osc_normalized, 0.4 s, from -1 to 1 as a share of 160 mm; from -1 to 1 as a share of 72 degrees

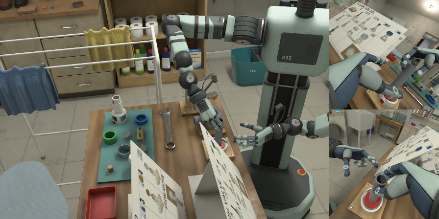R 409 -251 148, -21 45 -87, 92 40 -2, 21, tips 13 22 105, 20 56 106, 5 55 105, -8 36 46. L 410 -171 123, -12 -99 -9, -99 12 0, 78, tips 13 7 104, 20 -82 107, 5 -86 105, -8 -34 56. Base. Camera 1326 -134 950, -74 -26 -62, -29 95 -6

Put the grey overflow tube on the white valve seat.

[0.000, 0.000, 0.000, 0.000, 0.000, 0.000, 0.32, -0.004, -0.089, 0.017, 0.005, 0.060, 0.011, 0.001, 0.051, 0.011, 0.000, 0.000, 0.000, 0.000, 0.000, 0.000, 0.000, 0.000, 0.000, -0.95, 0.000, 0.000, 0.000, 0.000, 0.000, 0.000, 0.000, 0.000, 0.000, 0.000, 0.000, 0.000, 0.000, 0.000, 0.000]
